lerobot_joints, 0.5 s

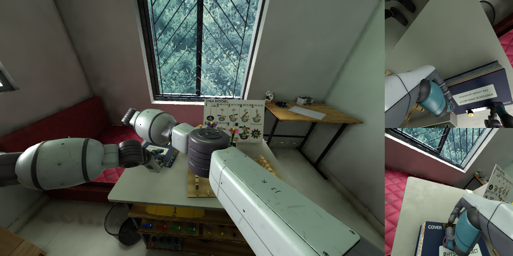R joints 110 -16 -87 38 42 -89 97, 908 233 54, 0 0 -100, 76 -65 0, 4, tips 24 41 133, 27 75 135, 9 56 79. L joints 112 57 -99 119 -134 47 73, 764 167 76, 94 -25 -25, 30 19 94, 0, tips 22 -43 153, 24 -72 155, 9 -54 93. Torso joints 381. Base. Head 0 32. Camera 241 0 573, 85 0 -53, 0 -100 0
{"right_j1.pos": 110.1, "right_j2.pos": -16.0, "right_j3.pos": -87.0, "right_j4.pos": 38.5, "right_j5.pos": 41.9, "right_j6.pos": -89.5, "right_j7.pos": 96.7, "right_grip.pos": 3, "right_thumb_x.pos": 23.9, "right_thumb_y.pos": 41.4, "right_thumb_z.pos": 132.7, "right_index_x.pos": 26.6, "right_index_y.pos": 75.2, "right_index_z.pos": 134.9, "right_middle_x.pos": 9.0, "right_middle_y.pos": 55.5, "right_middle_z.pos": 78.6, "left_j1.pos": 111.7, "left_j2.pos": 56.9, "left_j3.pos": -99.4, "left_j4.pos": 118.9, "left_j5.pos": -133.7, "left_j6.pos": 47.1, "left_j7.pos": 72.9, "left_grip.pos": 0, "left_thumb_x.pos": 21.7, "left_thumb_y.pos": -43.1, "left_thumb_z.pos": 153.4, "left_index_x.pos": 24.1, "left_index_y.pos": -72.4, "left_index_z.pos": 154.8, "left_middle_x.pos": 8.5, "left_middle_y.pos": -54.3, "left_middle_z.pos": 92.9, "t1.pos": 380.8, "forward.pos": 0.0, "left.pos": 0.0, "turn_left.pos": 0.0, "pan.pos": -0.1, "tilt.pos": 32.0}

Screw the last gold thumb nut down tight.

{"right_j1.pos": 110.0, "right_j2.pos": -14.2, "right_j3.pos": -87.1, "right_j4.pos": 41.5, "right_j5.pos": 41.5, "right_j6.pos": -87.8, "right_j7.pos": 94.2, "right_grip.pos": 4, "right_thumb_x.pos": 24.0, "right_thumb_y.pos": 40.1, "right_thumb_z.pos": 132.8, "right_index_x.pos": 26.7, "right_index_y.pos": 76.7, "right_index_z.pos": 134.9, "right_middle_x.pos": 9.0, "right_middle_y.pos": 55.5, "right_middle_z.pos": 78.5, "left_j1.pos": 111.1, "left_j2.pos": 56.7, "left_j3.pos": -99.6, "left_j4.pos": 118.6, "left_j5.pos": -134.5, "left_j6.pos": 46.9, "left_j7.pos": 73.3, "left_grip.pos": 7, "left_thumb_x.pos": 21.6, "left_thumb_y.pos": -43.2, "left_thumb_z.pos": 153.3, "left_index_x.pos": 21.8, "left_index_y.pos": -89.5, "left_index_z.pos": 157.4, "left_middle_x.pos": 8.2, "left_middle_y.pos": -54.4, "left_middle_z.pos": 93.3, "t1.pos": 380.5, "forward.pos": 0.0, "left.pos": 0.0, "turn_left.pos": 0.0, "pan.pos": -0.1, "tilt.pos": 32.2}
